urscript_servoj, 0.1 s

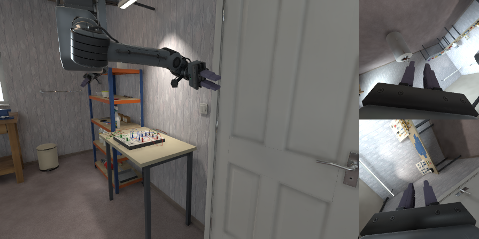R joints -4 71 -3 116 -23 -99 45, 451 -618 1356, 28 -91 -29, 26 37 -89, 25. L joints -13 121 -76 93 -67 65 -129, -75 590 1326, -49 -67 -55, 32 -73 61, 25. Torso joints 718. Base. Camera 92 -1163 1355, 37 90 -20, 93 -38 2
servoj([-0.0721, 1.2363, -0.0580, 2.0273, -0.4013, -1.7338, 0.7890]) # right
rq_move(186) # right
servoj([-0.2228, 2.1154, -1.3270, 1.6284, -1.1735, 1.1265, -2.2593]) # left
rq_move(186) # left
set_torso([0.718])
set_base([0.000, 0.000, 0.0000])

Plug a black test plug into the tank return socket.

servoj([-0.0728, 1.2353, -0.0550, 2.0280, -0.4016, -1.7343, 0.7867]) # right
servoj([-0.2238, 2.1168, -1.3269, 1.6289, -1.1740, 1.1276, -2.2604]) # left
set_torso([0.716])
